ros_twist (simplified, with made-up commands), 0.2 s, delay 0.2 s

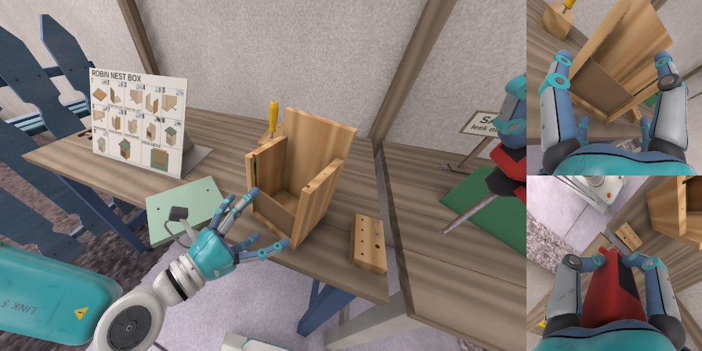R 328 -190 1171, -1 2 -100, 99 -17 -1, 34, tips 0 -25 122, 22 0 122, 0 23 122, -25 0 122. L 350 76 952, 85 -53 -1, 0 -1 100, 126, tips 0 73 123, 74 0 122, 0 -71 123, -74 0 122. Base. Head 12 42. Camera 158 17 1244, 73 16 -67, 21 -98 0

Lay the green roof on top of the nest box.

right_twist: {linear: {x: 0.000, y: 0.000, z: 0.000}, angular: {x: 0.00, y: 0.00, z: 0.00}}
right_gripper: {position: 0.019}
right_thumb: {thumb_x: 0.000, thumb_y: 0.000, thumb_z: 0.000}
right_index: {index_x: 0.000, index_y: 0.000, index_z: 0.000}
right_middle: {middle_x: 0.000, middle_y: 0.000, middle_z: 0.000}
right_ring: {ring_x: 0.000, ring_y: 0.000, ring_z: 0.000}
left_twist: {linear: {x: -0.016, y: 0.025, z: -0.006}, angular: {x: 0.10, y: -0.04, z: 0.06}}
left_gripper: {position: 0.109}
left_thumb: {thumb_x: 0.000, thumb_y: -0.051, thumb_z: 0.000}
left_index: {index_x: -0.050, index_y: 0.000, index_z: -0.002}
left_middle: {middle_x: 0.000, middle_y: 0.051, middle_z: 0.000}
left_ring: {ring_x: 0.053, ring_y: 0.000, ring_z: -0.003}
cmd_vel: {linear: {x: 0.000, y: 0.000}, angular: {z: 0.00}}
head: {pan: 0.00, tilt: 0.00}
